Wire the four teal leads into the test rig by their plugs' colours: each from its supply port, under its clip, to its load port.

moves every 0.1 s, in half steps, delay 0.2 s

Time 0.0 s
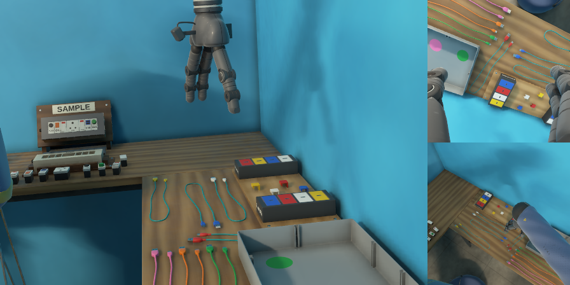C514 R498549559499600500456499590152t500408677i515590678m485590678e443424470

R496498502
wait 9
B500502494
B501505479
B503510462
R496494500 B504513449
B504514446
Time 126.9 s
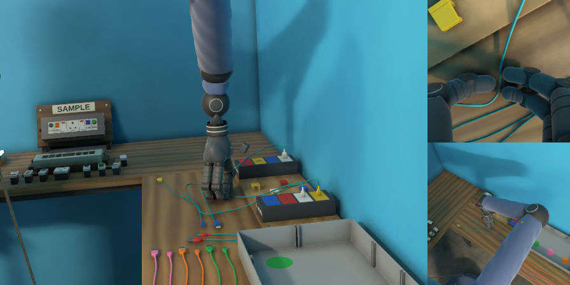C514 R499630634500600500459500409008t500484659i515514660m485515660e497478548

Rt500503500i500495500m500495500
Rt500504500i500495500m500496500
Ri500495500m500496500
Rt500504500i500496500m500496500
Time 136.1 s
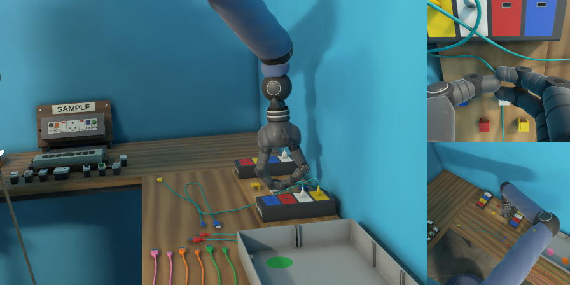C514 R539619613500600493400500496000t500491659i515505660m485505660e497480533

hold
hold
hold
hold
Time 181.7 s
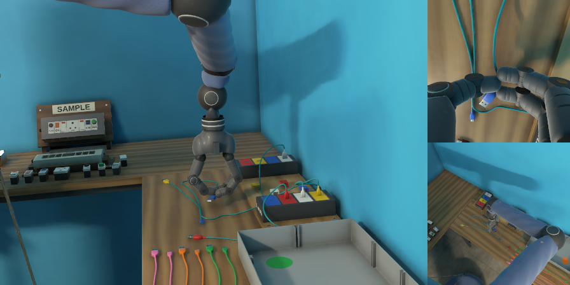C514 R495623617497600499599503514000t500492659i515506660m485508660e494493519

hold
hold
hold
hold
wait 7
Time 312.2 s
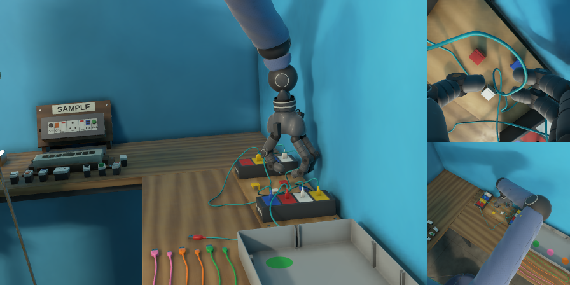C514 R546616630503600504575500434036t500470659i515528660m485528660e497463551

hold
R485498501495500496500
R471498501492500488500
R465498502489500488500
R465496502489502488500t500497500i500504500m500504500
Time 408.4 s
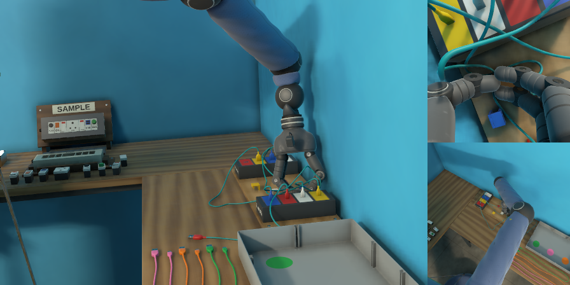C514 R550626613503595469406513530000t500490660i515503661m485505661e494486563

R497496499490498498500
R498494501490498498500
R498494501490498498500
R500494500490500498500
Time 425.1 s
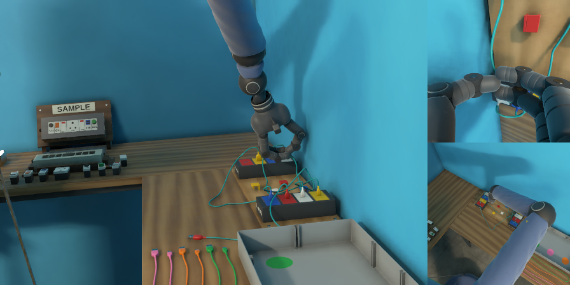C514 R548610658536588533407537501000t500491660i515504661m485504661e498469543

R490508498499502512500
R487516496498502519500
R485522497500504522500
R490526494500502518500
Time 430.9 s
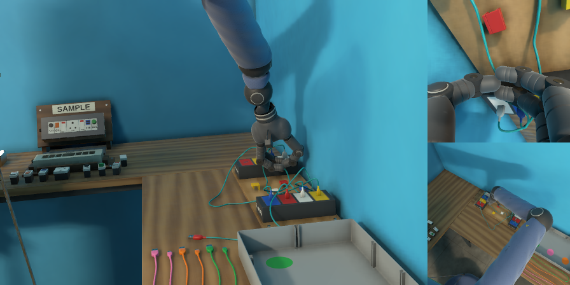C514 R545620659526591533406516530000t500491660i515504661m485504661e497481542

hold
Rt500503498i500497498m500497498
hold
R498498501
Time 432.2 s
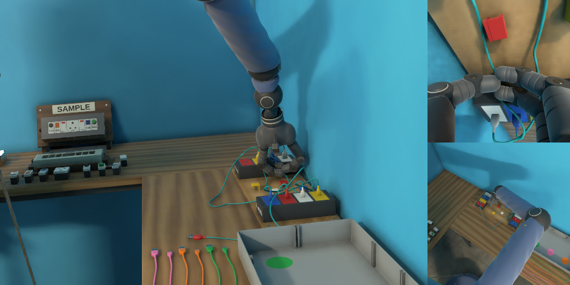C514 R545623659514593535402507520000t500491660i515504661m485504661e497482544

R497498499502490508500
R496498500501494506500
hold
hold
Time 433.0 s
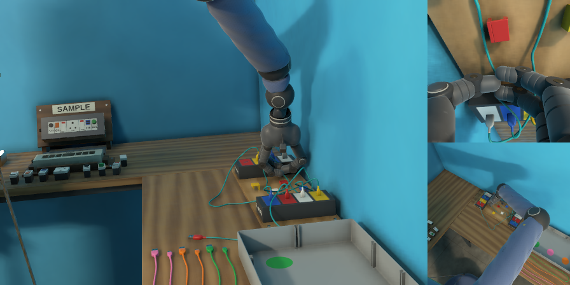C514 R544623659502593537400499509000t500491660i515504661m485504661e497482545

R499498498496480493500
R498496496496480493500
R499496498497480495500
R501496497499482494500
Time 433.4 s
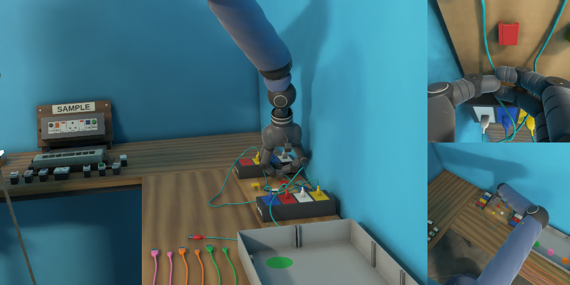C514 R544623658501593536400503496000t500491660i515504661m485504661e497480547

R499498498500486496500
R499496498498490496500
hold
hold
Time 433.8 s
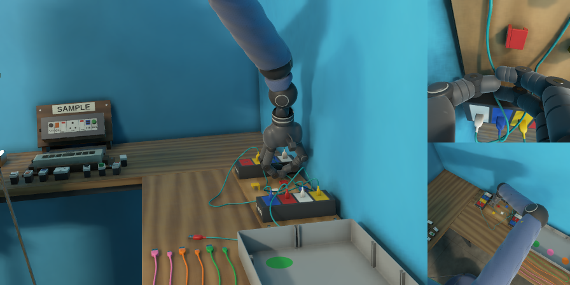C514 R544623657500594535402506484000t500491660i515504661m485504661e497478548

R496500500
hold
hold
hold
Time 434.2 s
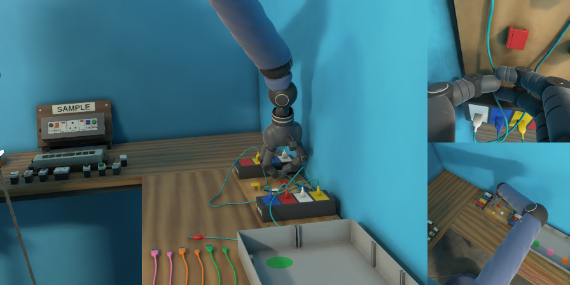C514 R544623657500594535402507483000t500491660i515504661m485504661e497478549

R500498500501498497500
R502498499504494495500e499516489
R504500498507492492500e498526474
R503500496509490486500
R504500498509488486500
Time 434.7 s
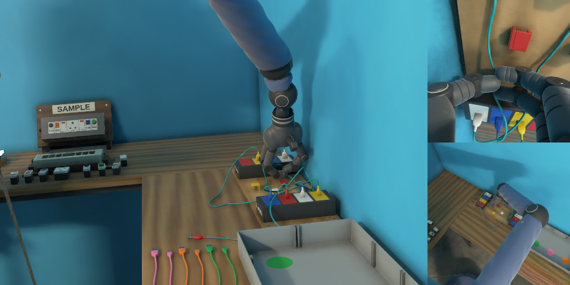C514 R545623657501593537402509480000t500491660i515504661m485504661e497478548

R505500497509488486500
R504500500506490490500
R502498499505494493500
hold
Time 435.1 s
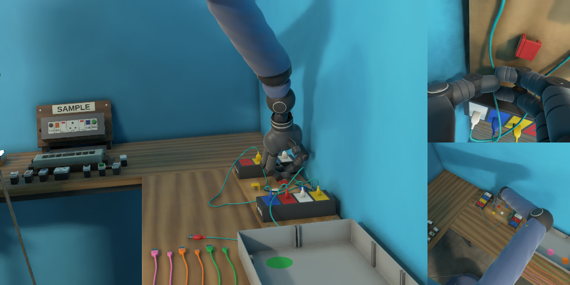C514 R546624656507590543406520473000t500491660i515504661m485504661e497480541

R500498500
hold
hold
R500496500501500497500
R502494499502498495500t500504498
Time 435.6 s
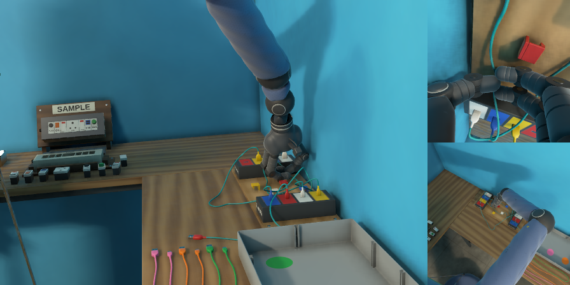C514 R547624656508589544407523472000t500491660i515504661m485504661e497481539

R504492498503498489500i500496498
R504490498506498486500t500504497
R504490500505496484500m500496498e497512477
R504492498503496485500e495522473
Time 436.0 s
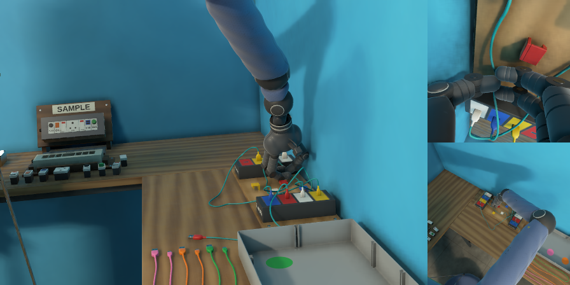C514 R547623656512588546408527471000t500491660i515504661m485504661e497481537

R502494499503498489500e495526478
R500496500504500494500t500504498m500497498
R500494500503500496500i500497498e497514490
Rt500503498e498514492
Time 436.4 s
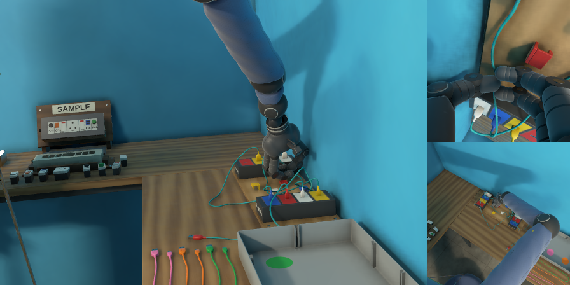C514 R549622656520585549412537471000t500491660i515504661m485504661e496483532

hold
hold
hold
hold
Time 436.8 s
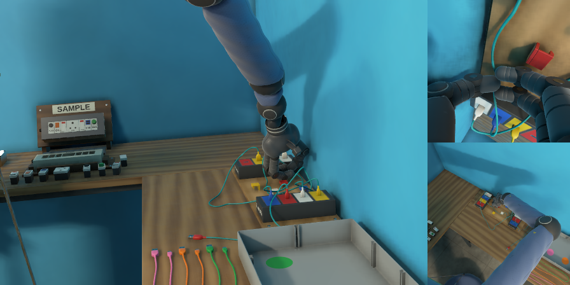C514 R549622656521584550413539471000t500491660i515504661m485504661e496484530

R497494504498500496500
R497488504495500496500
R498482505493502495500
R498476505492502493500
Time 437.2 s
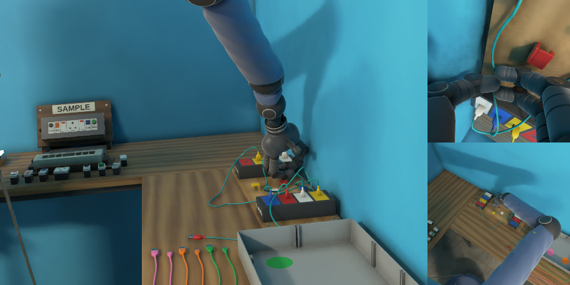C514 R549621656522584550413540471000t500491660i515504661m485504661e496484530

R496474509493504495500
R496476509492508497500
R497478511492512497500
R495478512492512497500
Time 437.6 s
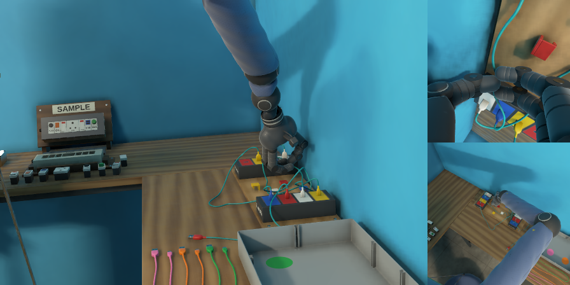C514 R549617657526586544414541471000t500491660i515504661m485504661e497480532

R494482510495508498500
R496488506496506500500
R499494503
hold
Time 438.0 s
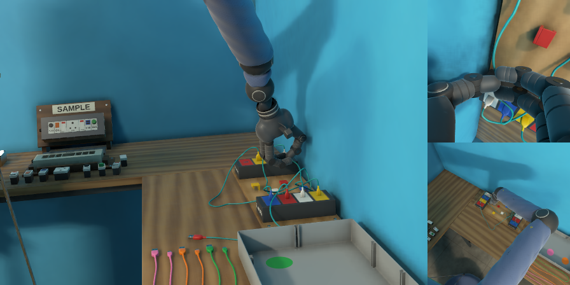C514 R549613658530587538412541475000t500491660i515504661m485504661e497477536

R496498502
hold
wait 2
R496502502502498504500
R494510501502498508500
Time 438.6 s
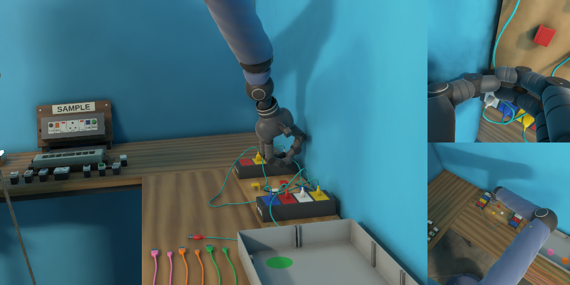C514 R549613659530588537412541476000t500491660i515504661m485504661e497477538

R493518499502496513500
R492522502502496517500
R492524502503496519500
R487522502504496521500
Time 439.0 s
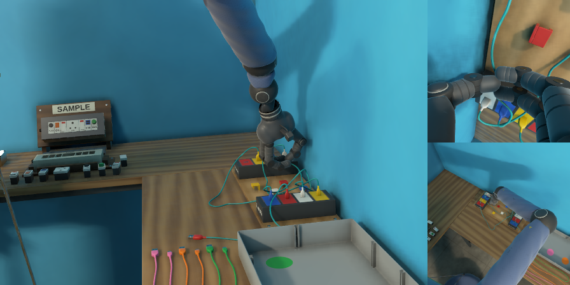C514 R548616658523589539410535474000t500491660i515504661m485504661e497479537

R479516502501498520500
R473508500498502519500e498512519
R471502501497504517500e497508513
R473500500498506514500e498508510
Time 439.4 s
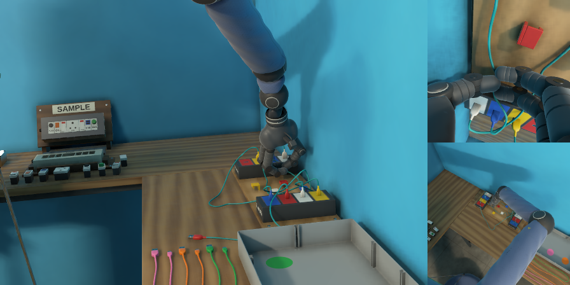C514 R544621659509591541406522473000t500491660i515504661m485504661e497483539

R477500498498504510500
R486496498499502507500
R491498500
hold
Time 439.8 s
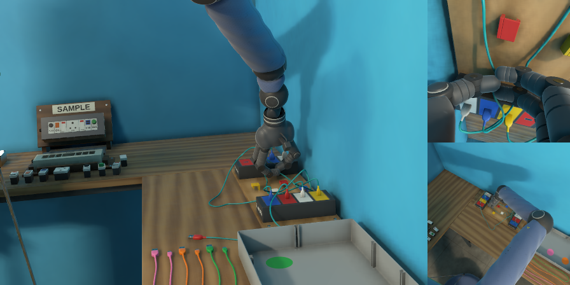C514 R539622658502592539404513476000t500491660i515504661m485504661e496483540

R496498502498500501500
hold
hold
R504496500502498495500
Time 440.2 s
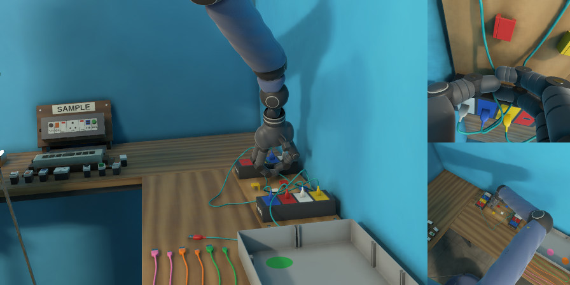C514 R539622658501592539404511476000t500491660i515504661m485504661e496484540

R513496498503496489500
R521496498506492481500
R528496497508490476500
R529492496508490471500
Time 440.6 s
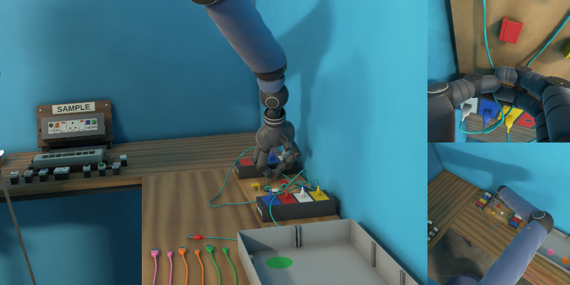C514 R541622658505591541405516474000t500491660i515504661m485504661e496483539

R527488495506490472500
R520478494500492473500
R512470492494494476500
R505470488492496480500
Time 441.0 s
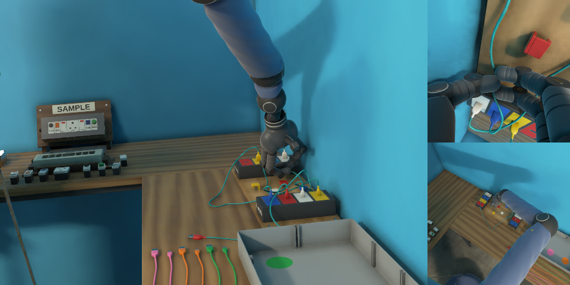C514 R547621657517588545411533469000t500491660i515504661m485504661e496483534

R503478483492498484500
R502486481493498490500
R500494487495498494500
R499498494e500496504
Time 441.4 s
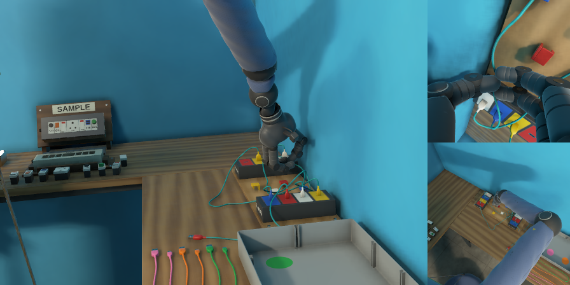C514 R549616655529586542418545464000t500491660i515504661m485504661e497477532

hold
hold
hold
R499496498
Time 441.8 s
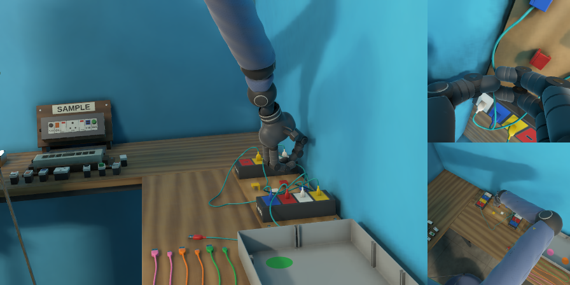C514 R550615653531586540420546462000t500491660i515504661m485504661e497475532

R500496496
R500496496
R501496493501500497500
Rt500504498
R500498496
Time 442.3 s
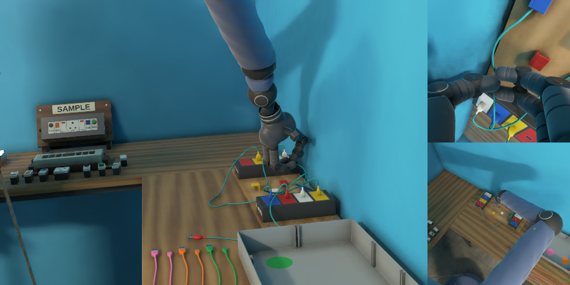C514 R550615652531586540420546462000t500491660i515504661m485504661e497475532

R499498498i500496498
Rt500505497m500496498
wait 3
R498498496
R500498496
R502498495
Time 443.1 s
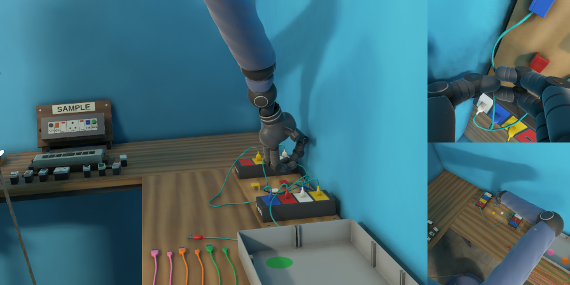C514 R550615651532586541420547462000t500491660i515504661m485504661e497475531

hold
R500498496
hold
hold
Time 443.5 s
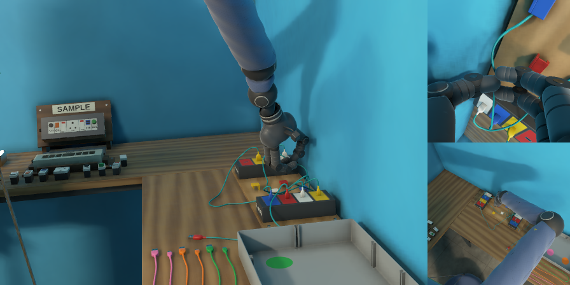C514 R551615651532586541420547462000t500491660i515504661m485504661e497475530

hold
R496498502501502502500
R495498507500504504500
R491498514499504507500
R490498521500504509500
R487500522499506512500t500504498m500497498
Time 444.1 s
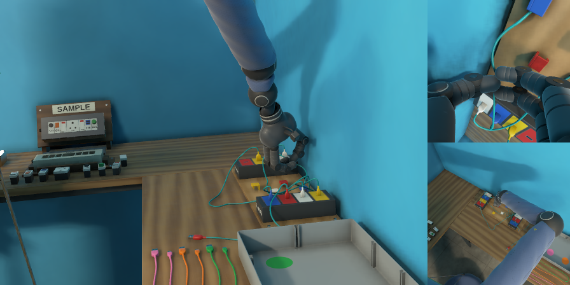C514 R550615652530586540419545464000t500491660i515504661m485504661e497476531

R485500523498508514500t500503498i500497498
R481502521496508518500
R484504517496510518500
R488504511496508513500
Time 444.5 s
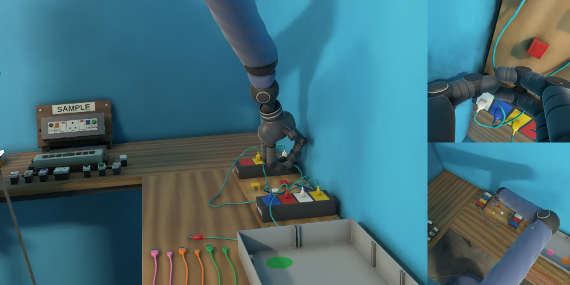C514 R548615656524589539413537468000t500491660i515504661m485504661e497477535

R490502507497504508500
R494498505500502504500
hold
R498496501
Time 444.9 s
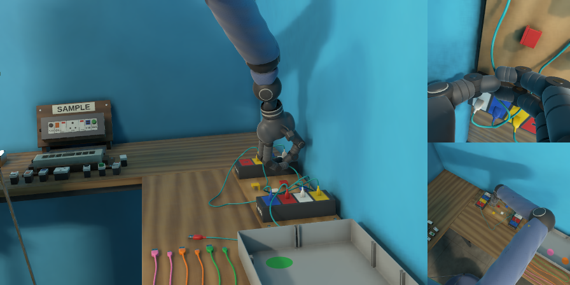C514 R545617658517592535409529471000t500491660i515504661m485504661e497478540

hold
hold
R500500500502498499500
R504504498505498497500
R510512493511496495500
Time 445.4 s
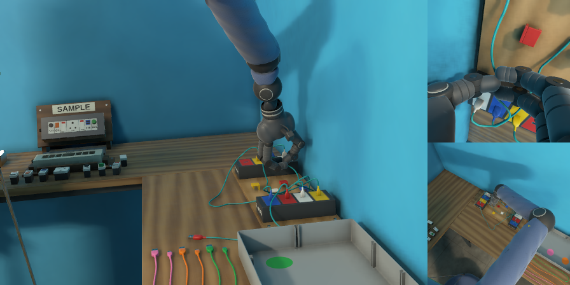C514 R545617658517592536409528471000t500491660i515504661m485504661e497478540

R511514490513492491500
R511514486512488489500e496520466
R508508485512488487500
R503504487510490488500
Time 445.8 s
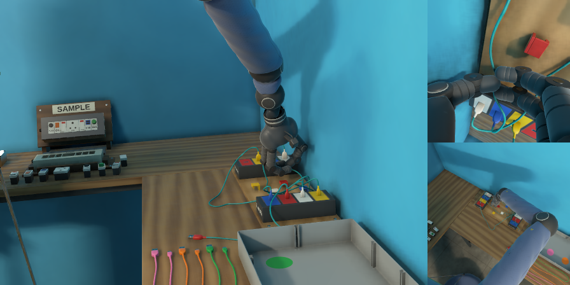C514 R548620656519588543411535469000t500491660i515504661m485504661e497482535

R502502490507492492500
hold
hold
hold
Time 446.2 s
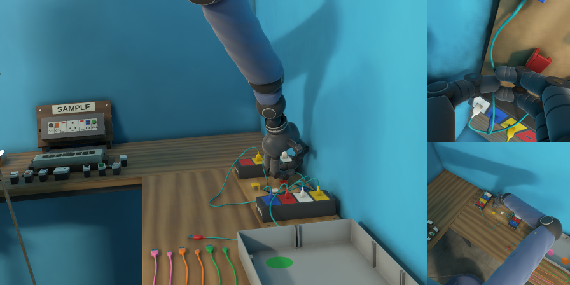C514 R549621654522584550416542466000t500491660i515504661m485504661e496483528

R496492500495498498500
R493484499492498497500
R489480501
R489484501m500498498
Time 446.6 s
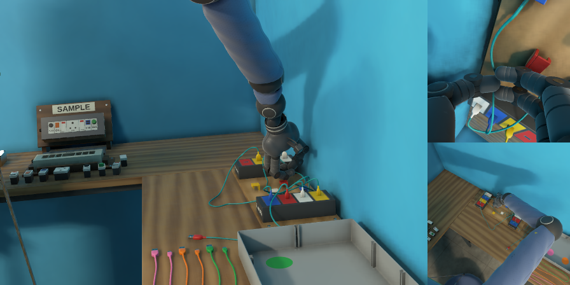C514 R549620654522585548417542464000t500491660i515504661m485504661e496483528

R493490499498500501500t500500499i500501499m500501499
Rt500495499i500508499m500508499
Rt500491499i500512499m500512499
R497498504i500511500m500511500
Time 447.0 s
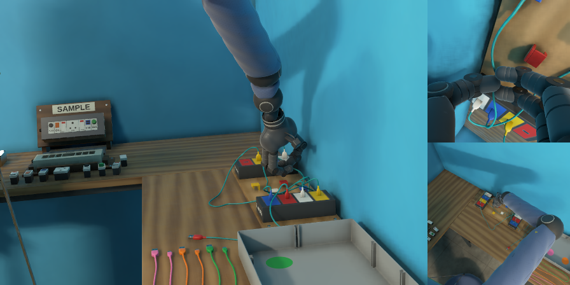C514 R548618653522586547417542463000t500490659i515505661m485505660e496480528

Ri500507500
hold
hold
Rm500501500
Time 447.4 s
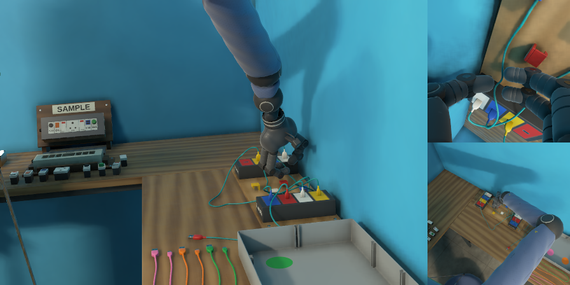C514 R548618654522586547417542463012t500482658i515516660m485516660e496480529

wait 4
R498496501
R496490497
R494482492
R491470487
R488460481
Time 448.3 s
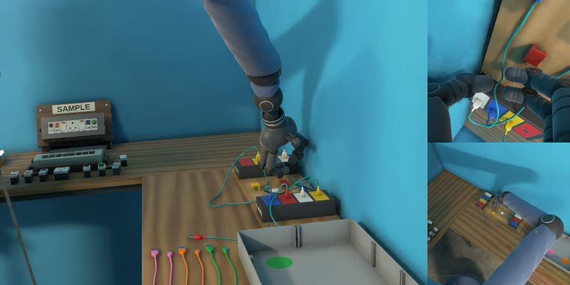C514 R548617653522586547417542463013t500482658i515517660m485517660e496480528

R487452475e499468467
R485448474e498462465
R485448476
R485458480
